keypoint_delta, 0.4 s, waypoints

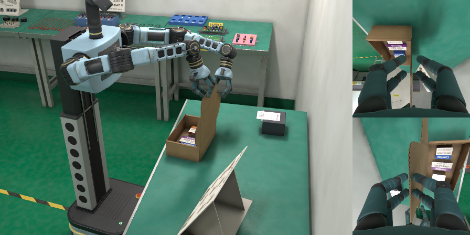R 114 881 1610, 32 94 -13, -87 34 35, 8, tips 19 -14 129, 19 10 128, -19 10 128, -19 -10 128. L 190 988 1794, -23 80 -56, 92 0 -38, 19, tips 19 18 131, 19 -18 130, -19 -17 131, -19 18 130. Base. Camera 1193, -1 53 85, 100 2 0

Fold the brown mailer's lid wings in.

R493510504502498498510497494t500502502i500499502m500499502r500501502 L496515491490499504509499496t500496500i500506501m500506501r500495501 B500500500
